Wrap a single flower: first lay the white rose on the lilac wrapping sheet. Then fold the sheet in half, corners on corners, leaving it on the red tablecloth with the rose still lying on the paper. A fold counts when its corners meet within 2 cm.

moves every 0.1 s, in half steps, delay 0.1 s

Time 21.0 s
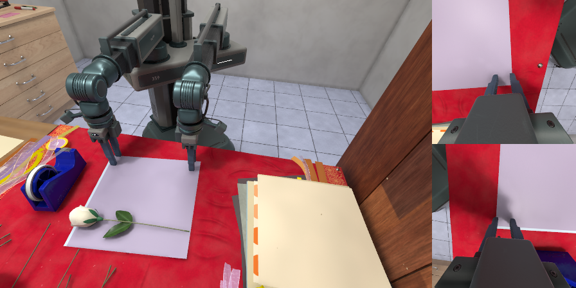C543 R425625367500600500494500400026e428562392 L485625363500600499506501600026e489562388

R500502500500500500491 L500502500500500500492
hold
hold
hold
hold
hold
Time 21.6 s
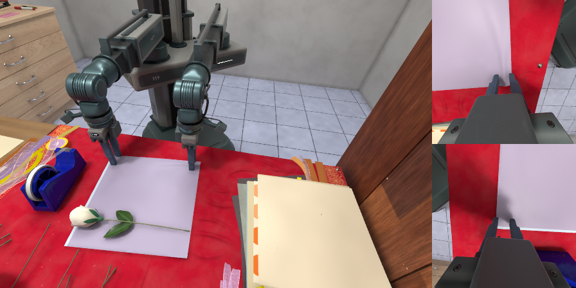C543 R425625367500600499494499400021e428562392 L485625363500600499506501600021e488562388

L500500498502500500496
R500500498500500500495
R500500498500500500490 L500500498502500500492
R500500498500500500490
L502502502502500500496
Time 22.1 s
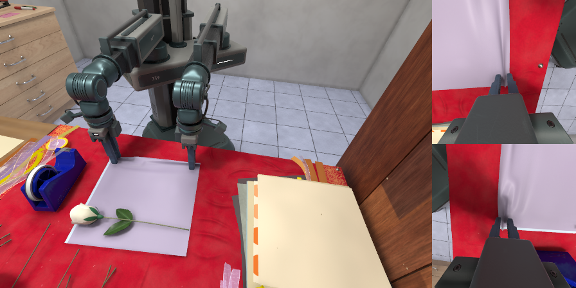C543 R425625367500600499494499400012e428562392 L485625362500600499506501600013e488562388

R500500498
L502502502502500500496
R499500496 L502502500
R499500494500500502494
R499500494500500502494 L502502498
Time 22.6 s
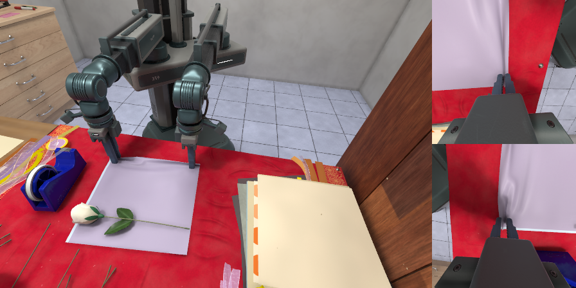C543 R425625366500600499494499400007e428562392 L485625362500600499506501600005e488562388

hold
hold
hold
R499500496500500500490
hold
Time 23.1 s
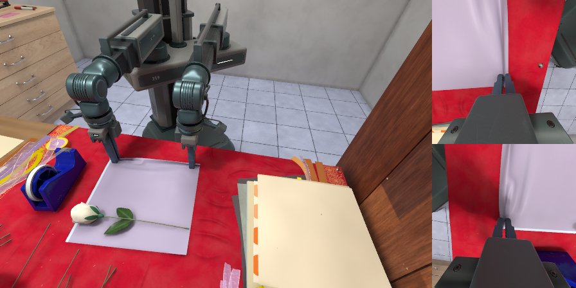C543 R425625366500600500494500400002e428562392 L485625362500600500506500600005e488562387

hold
R499498494 L502498498
R499486494e500486498 L502486498e500486500
R499468496e500468498 L502468498e500468500
R500448500e500456498 L500448500500500500495e500456500
R500436502e500452500 L500436502e500452500
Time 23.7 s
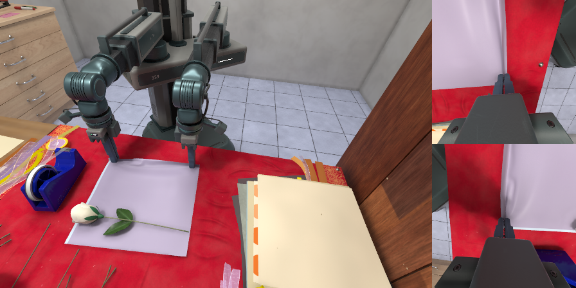C543 R425621365500600500494500400001e428557391 L485621361500600500506500600002e488557387

R500436502e500452498 L500436502e500452502
R501438504e500454500 L500438502e500454502
R501438504e500454500 L500438502e500454502
R500438502e500456498 L500438502e500456502
R500440502e500456498 L500440502e500456502
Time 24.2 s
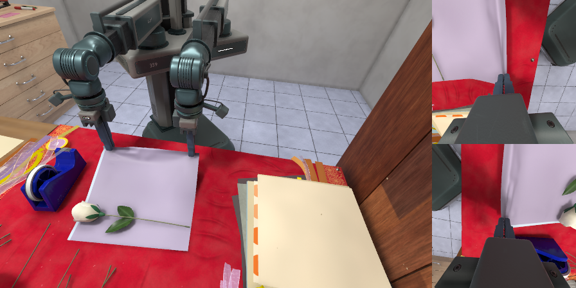C543 R425608366500600499494499400001e428544391 L485608361500600500506500600002e488544387

R500448502e500454498 L500448502e500454502
R500462502e500466498 L501462504e500466502
hold
L500498502
hold
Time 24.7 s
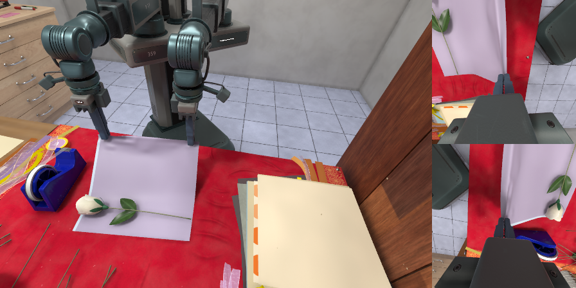C543 R425600365500600499494499400001e428537391 L485600362500600500506500600002e488537387

hold
hold
hold
R500498498502500500500 L502498498
R501498492506500499500 L501498492504500499500
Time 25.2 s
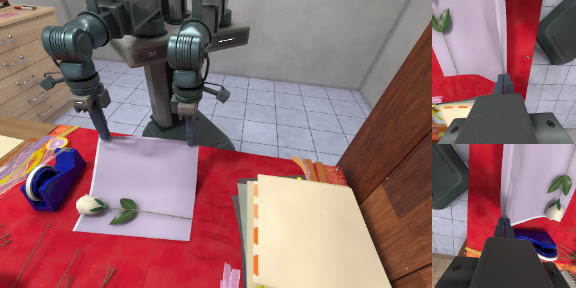C543 R425600365500600500494500400001e428537391 L485600361500600500506500600002e488537387

R500496484510500499500 L500496484510500499500
R499494476514500500500 L499494476514500498500
R498494468518500500500 L498494468518500500500
R499492462522500499500 L499492462520500499500
R499490460522500497500 L499490460522500499500
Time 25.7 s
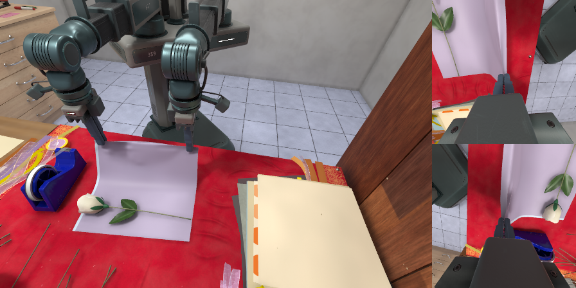C543 R425600358501599514494514401001e427537375 L485600354501599514506486599002e487537371

R497488460522500497500 L497488460522500497500
R497488462518500498500 L497488460518500498500
R497490462512500500500 L497490462512500498500
R500492466506500501500 L500492468
R498494472 L498494472
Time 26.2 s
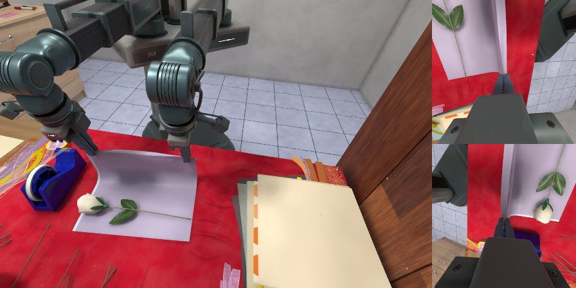C543 R424598347502596528494528404001e426537355 L484598343502596527506473596002e486537352

R500496482 L499496480
R499496490 L498496488
R499496496
R500496500
L500496502
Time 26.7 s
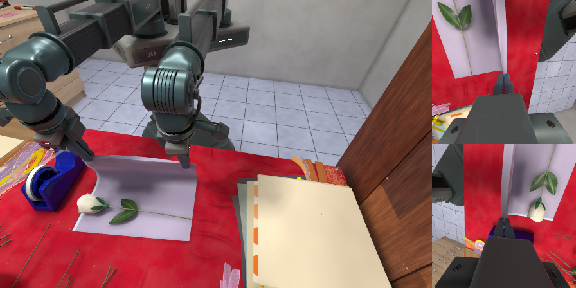C543 R424598344502596528494528404001e425537352 L484598340502596527506473596002e486537349

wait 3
R499498496496500499500 L499496496
R500500488492500499500 L500498488496500501500
R499502476488500500500 L499502476488500502500
R500504466482500500500 L498506468482500502500
R497504460480500501500 L497506462478500503500
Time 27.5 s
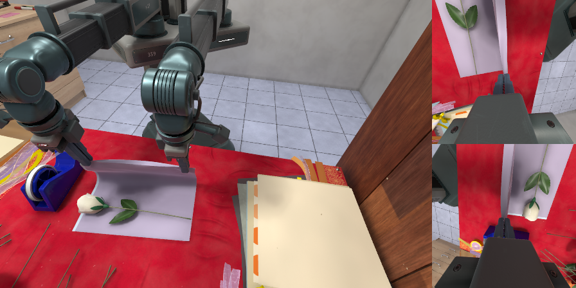C543 R423599339502598519494519402001e425537352 L483599335501598520506480598002e486537348

R497502460478500503500 L499504460478500503500
R497500460478500503500 L499500460480500501500
R499498464480500501500 L497498462480500501500
R498496472484500500500 L498498472484500502500
R500496484490500501500 L500496484490500501500
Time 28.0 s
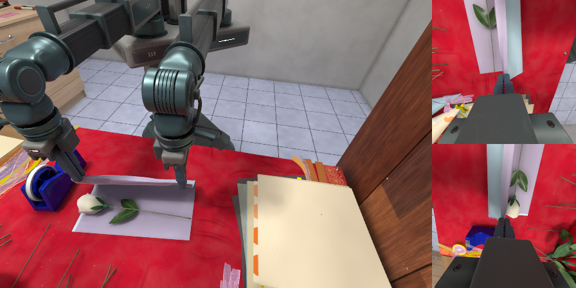C543 R423600329501600502494502400001e425537353 L483600325500600503506497600002e486537349

R499496494 L499496492494500501500
R500496498498500500500
hold
hold
hold
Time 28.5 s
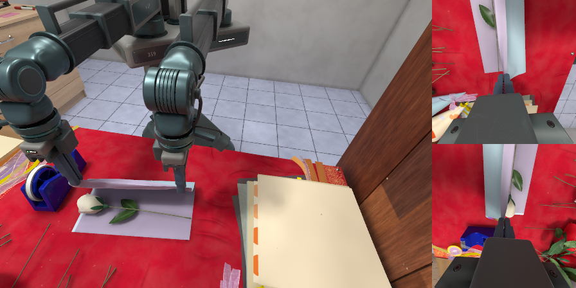C543 R423600327500600500494500400001e425537353 L483600323500600500506500600002e486537349

hold
R501500504 L500500502
R500514502e500518500 L500514502e500518498
R500530502e500534500 L500530502e500534498
R500538502e500542500 L500538502e500542498
R500532502e500536500 L500532502e500536498
R500516502e500522500 L500516502e500522498
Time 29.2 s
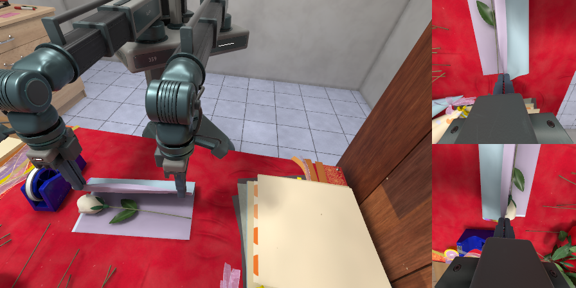C543 R423607327500600500494500400001e425545353 L483607323500600500506500600002e486545349

hold
hold
hold
hold
R502496498496500501500 L502496498498500500500
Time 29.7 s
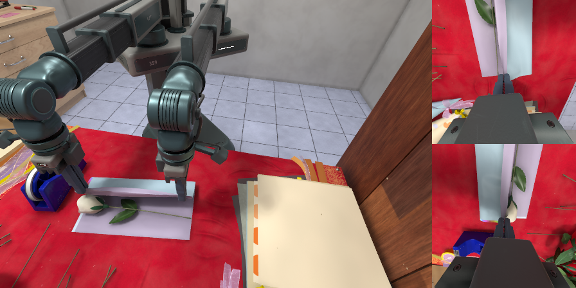C543 R422609327500600500494500400001e425546353 L483609323500600500506500600002e486546349

R501496490492500501500 L501496492494500499500
R499496480488500502500 L501496480486500500500
R500494472482500502500 L500494472480500501500
R502490466478500503500 L502492466478500503500
R501488462474500501500 L501488462476500503500
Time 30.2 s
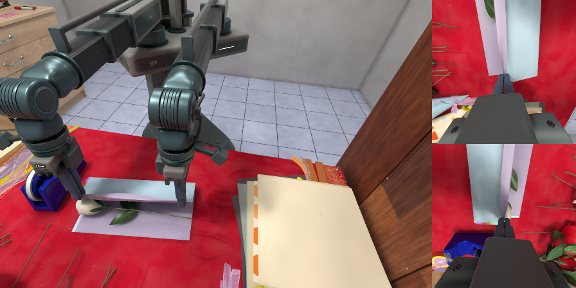C543 R423608321499599488494488401001e426546355 L483608317499599488506512599002e486546351

R501486460474500501500 L501486460474500501500
R499484462474500501500 L499484462474500501500
R499482464476500503500 L499482464476500501500
R500480468478500503500 L500482468478500503500
R501484478484500500500 L501484476484500502500
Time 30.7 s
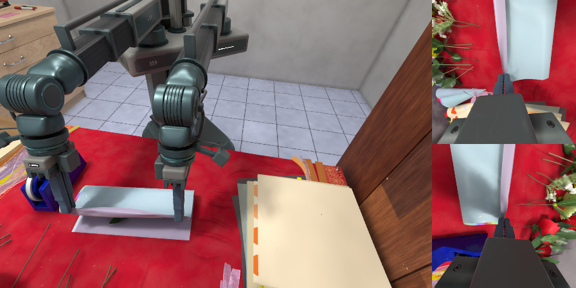C543 R422605311497594467495467406001e427546357 L483605307497594467505533594002e487546353

R502488488490500499500 L502488486490500501500
R501492494 L501490496494500501500
hold
R500494502 L500494502
hold
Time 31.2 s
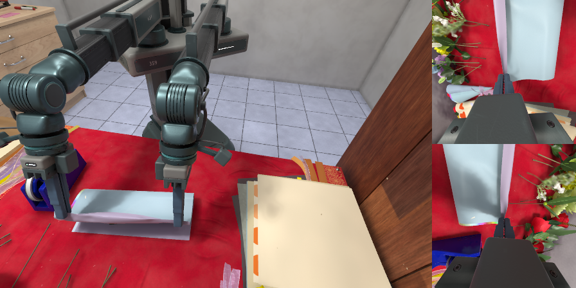C543 R423604309497593463495463407001e427546358 L483604305497593462505538593002e488546354

L500496502
R500504502e500510500 L500506502e498510498
R500520502e500526500 L500520502e498526498
R500538502e500538498 L500538502e498538496
R500550502e499546494 L500550502e497546492
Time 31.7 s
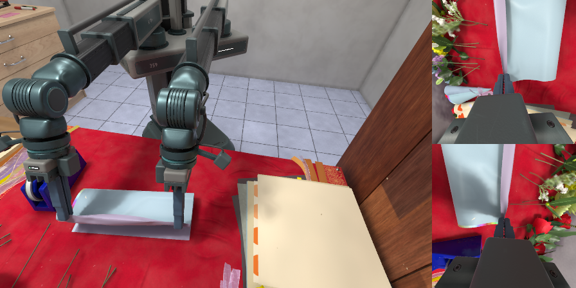C543 R423609309497593463495463407001e427550358 L483609305497593463505537593002e488550354

R500556502e499546492 L500556502e497546490
R500552502e499546496 L500554502e497546492
R500548502e500544500 L500550502e498544496
R500540502e501544506 L500542502e499544504
R500526502e501534508 L500526502e499534506
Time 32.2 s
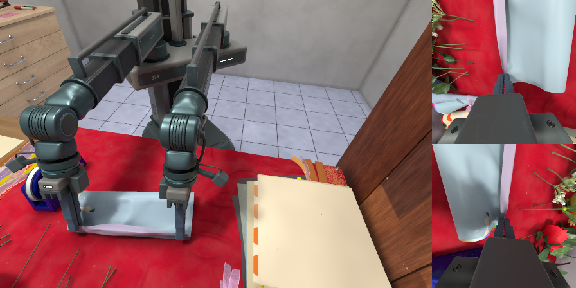C543 R423622309498593463495463407001e427563357 L483622305497593464505536593002e488563353

hold
hold
hold
hold
R500496500 L500496500
R499496496498500500516 L499496496500500500516
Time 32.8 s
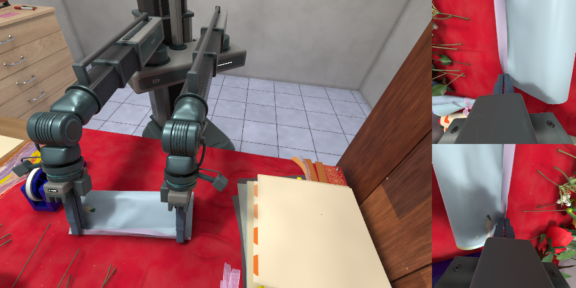C543 R423623309497593463495463407001e427565358 L483623305497593463505537593002e488565354

R499494494 L499496494
R499494494 L501494494
R499494492498500500500 L501494492496500499500
R499492490496500501500 L501492490494500499500
R499492492494500501500 L499494494496500501500
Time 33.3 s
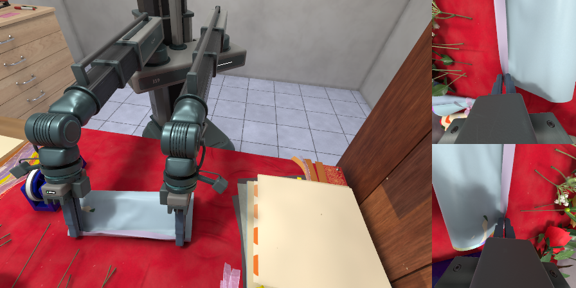C543 R422623307497592461495461408015e427565356 L482623303497592461505539592015e487565353

R499494492 L499494494496500501500
hold
R500496500498500500500
R500494502
hold
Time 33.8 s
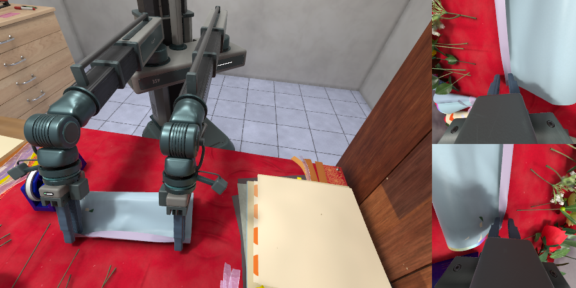C543 R422622305497591459495459409017e427565357 L482622302497591459505541591018e487565353

hold
hold
R500492502 L500492502
R502480502e502484500 L500480502e500484500
R502464502e502468500 L500462502e500468500
R500448502e500458502 L500446502e500458502
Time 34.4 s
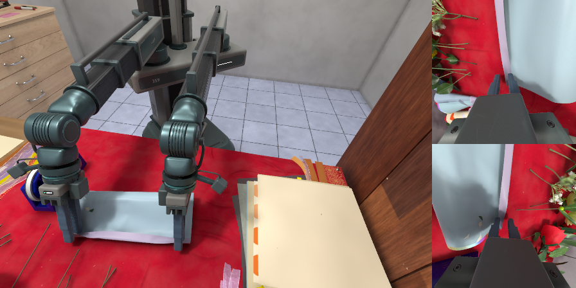C543 R422620305497591459495459409017e427562357 L482620301497591459505541591018e487562353

R500436502e501454508 L500438502e501454506
R500436502e501454508 L500438502e501454506
R500438502e501454504 L500438502e501454504
R500440502e500454502 L500438502e500454502
R500442502e500454500 L500442502e502454500
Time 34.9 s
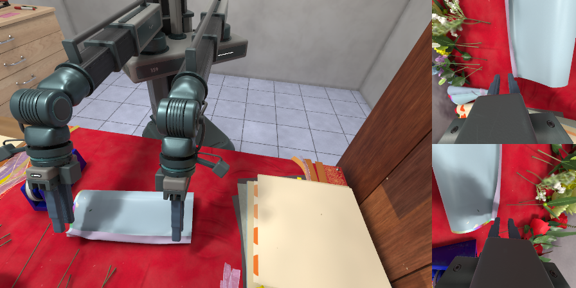C543 R422607305497590457495457410017e427549358 L482607301497590458505543590018e487549354

R500450502e499456494 L500450502e501456492
R500466502e499468492 L502466502e501468490
hold
L500496502
hold
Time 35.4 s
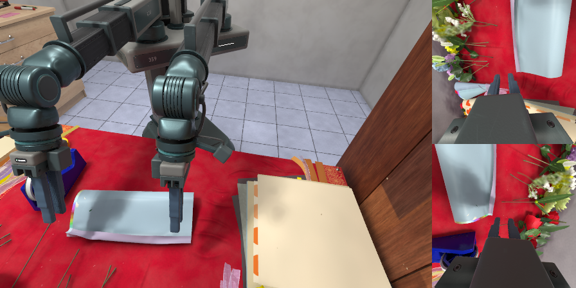C543 R422600305497591459495459409017e427542357 L483600301497591459505541591018e487542353

hold
hold
hold
hold
hold
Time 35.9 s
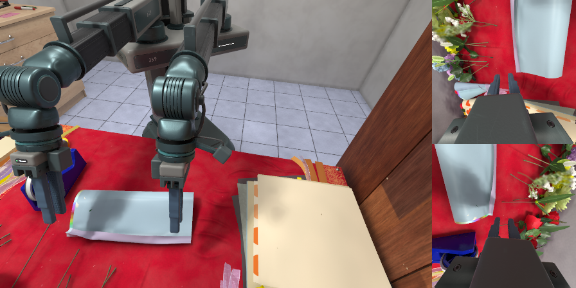C543 R422600305497591459495459409017e427542357 L482600301497591459505541591018e487542353

hold
hold
hold
hold
hold
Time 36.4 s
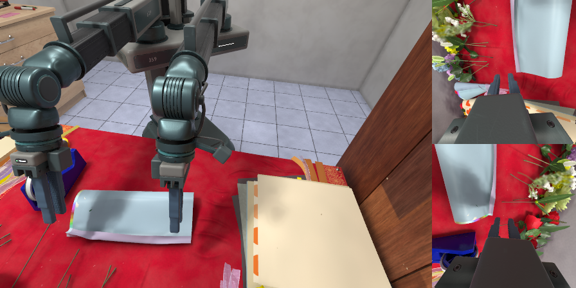C543 R422600305497591459495459409017e427542357 L482600301497591459505541591018e487542353

done
